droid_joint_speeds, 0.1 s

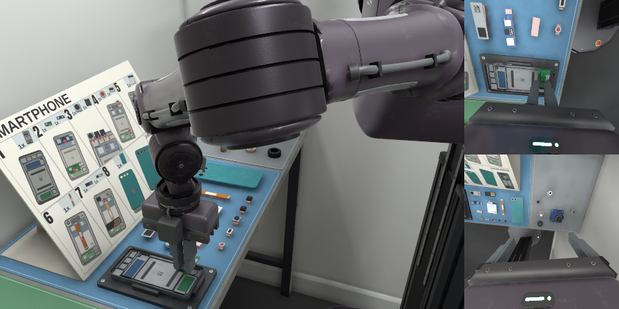R joints 1 141 26 122 -74 54 142, 364 -276 379, 0 0 -100, 0 -100 0, 110. L joints 103 52 -123 116 -65 -3 50, 403 228 54, 0 0 -100, -98 19 0, 10. Torso joints 706. Base. Camera 234 730 548, 15 -86 -48, -99 -17 -1

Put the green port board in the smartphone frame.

[0.00, 0.01, 0.00, -0.01, 0.00, 0.01, -0.01, 0.00, -0.03, 0.17, -0.07, -0.05, 0.06, -0.05, -0.23, 0.93, -0.003, 0.000, 0.000, 0.00]
